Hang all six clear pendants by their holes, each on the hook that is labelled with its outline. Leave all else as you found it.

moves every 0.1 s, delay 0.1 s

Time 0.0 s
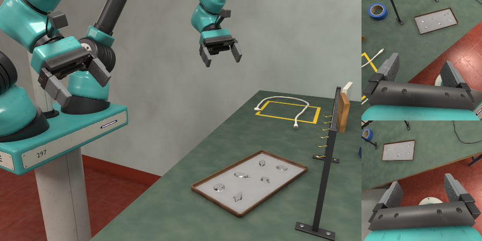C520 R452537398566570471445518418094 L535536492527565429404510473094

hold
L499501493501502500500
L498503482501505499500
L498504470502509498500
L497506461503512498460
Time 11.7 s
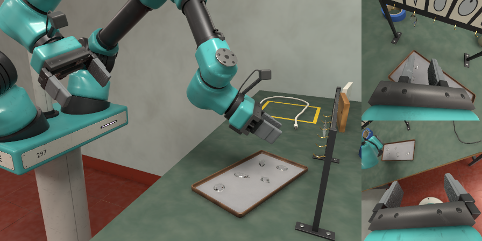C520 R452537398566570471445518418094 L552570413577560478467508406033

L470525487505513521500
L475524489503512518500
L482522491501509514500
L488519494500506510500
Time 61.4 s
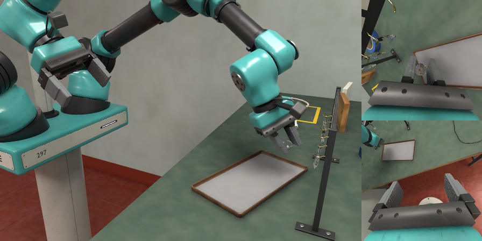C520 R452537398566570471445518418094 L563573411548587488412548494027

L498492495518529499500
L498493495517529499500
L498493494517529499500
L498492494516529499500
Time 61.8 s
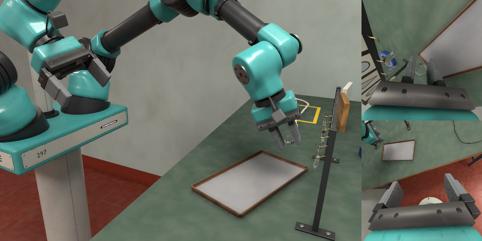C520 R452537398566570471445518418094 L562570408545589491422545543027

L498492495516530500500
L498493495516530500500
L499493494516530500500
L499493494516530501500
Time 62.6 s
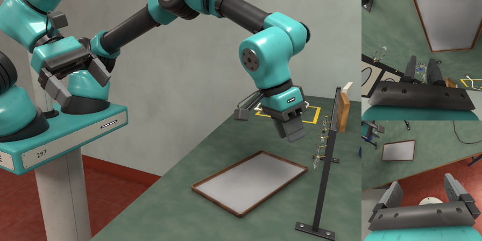C520 R452537398566570471445518418094 L561564403538592494493509599027

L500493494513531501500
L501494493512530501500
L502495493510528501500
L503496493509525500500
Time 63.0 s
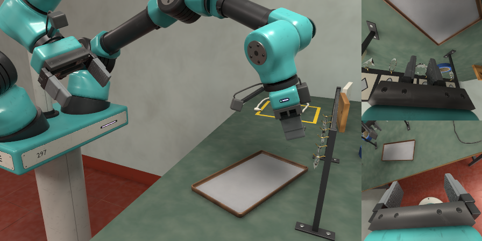C520 R452537398566570471445518418094 L562561400534594495537492592027

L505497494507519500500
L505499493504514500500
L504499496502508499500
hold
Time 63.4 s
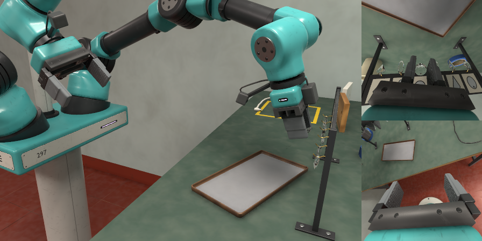C520 R452537398566570471445518418094 L563560398534594494557485581027

hold
hold
L501501500
L503502499499500499500
L504503498
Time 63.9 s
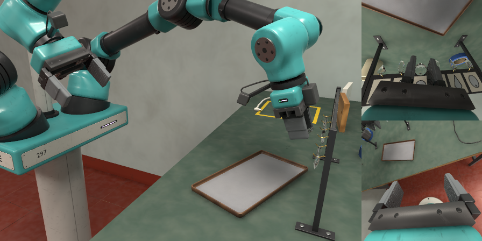C520 R452537398566570471445518418094 L564560398535594493557485581027

L504503498499500498500
L504504498
L503502498
L502502499
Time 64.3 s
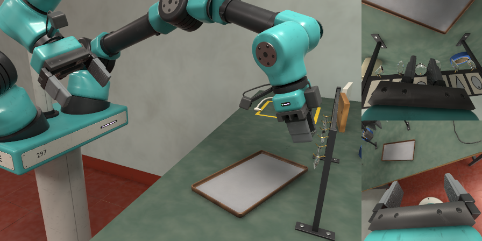C520 R452537398566570471445518418094 L566562397536593493556485581027

L501501499
L502502499
hold
L502502500500500499500
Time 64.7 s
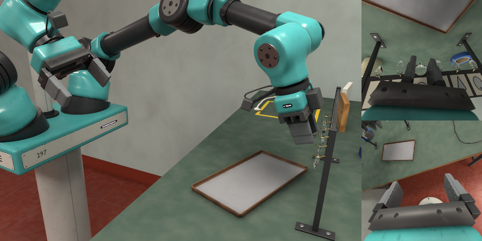C520 R452537398566570471445518418094 L566562397536593493556485581027

L502502499499500498500
L503503498498500496500
L504502498496500493500
L504503497495501491500
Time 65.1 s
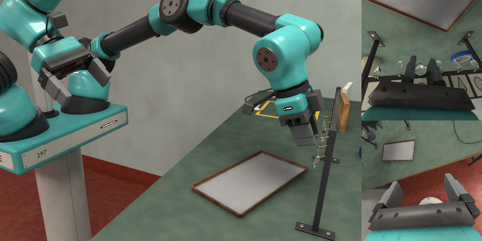C520 R452537398566570471445518418094 L568564396542590490555484582027

L504502498495501490500
L504502498495500491500
L502501498497500494500
hold
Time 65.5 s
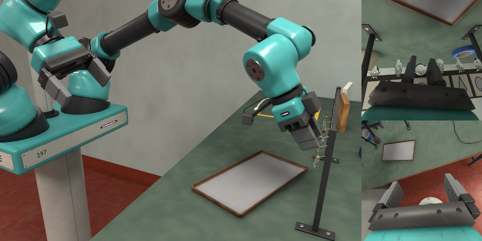C520 R452537398566570472445518418094 L569565395553583483554482582027

L500499500
hold
L500500500499500500511
hold
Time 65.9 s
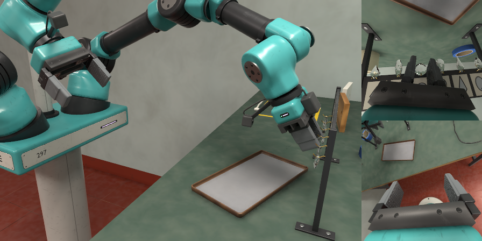C520 R452537398566570471445518418094 L569564395553583483554483582031

L500500500500500500500
hold
hold
hold
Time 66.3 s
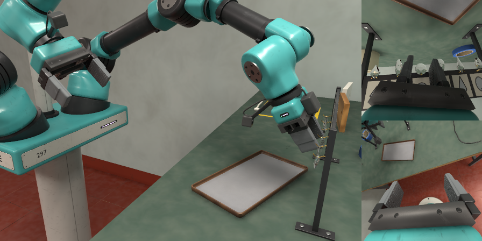C520 R452537398566570471445518418094 L569564395553583483554483583038

L494497503
L488494507
L482489510500501501500
L478488512500503502500
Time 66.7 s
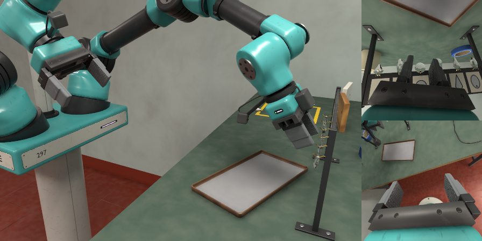C520 R452537398566570472445518418094 L564562398552583483554483582038

L473482515498507503500
L470479517495511505500
L471477517492512505500
L473478516491511504500
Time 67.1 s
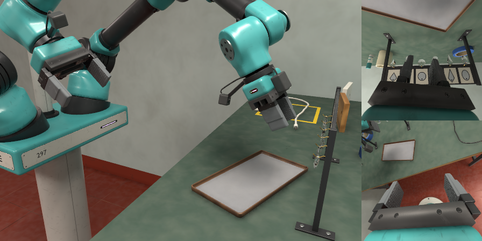C520 R452537398566570472445518418094 L552553404545584470566491575038

L478481513492509503500
L484486510493506502500
L492493505496503501500
L497497502
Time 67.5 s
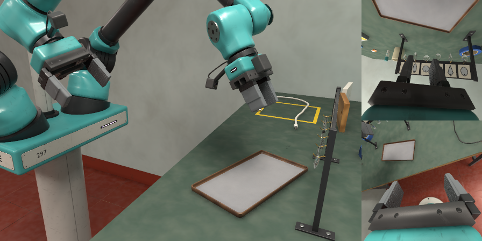C520 R452537398566570472445518418094 L545547409539582458573500569038

hold
hold
hold
hold
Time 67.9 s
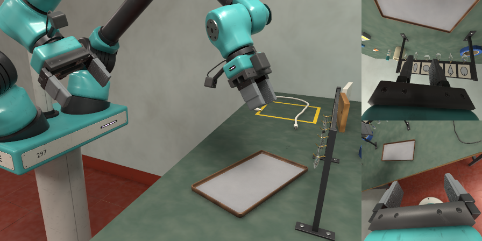C520 R452537398566570471445518418094 L545547409539582458573500569038

hold
hold
hold
hold
